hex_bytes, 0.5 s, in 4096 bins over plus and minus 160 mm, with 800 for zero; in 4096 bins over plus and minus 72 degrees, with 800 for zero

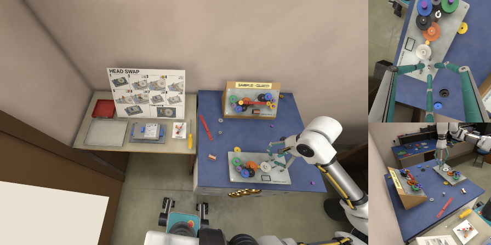R 434 749 213, 0 100 0, 17 0 99, 31, tips 0 -22 200, 19 11 199, -19 11 199. Base. Camera 831, -1 88 48, 100 1 0

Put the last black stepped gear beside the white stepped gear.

495CB08FB800800800D29800800800800800800800800800800800800
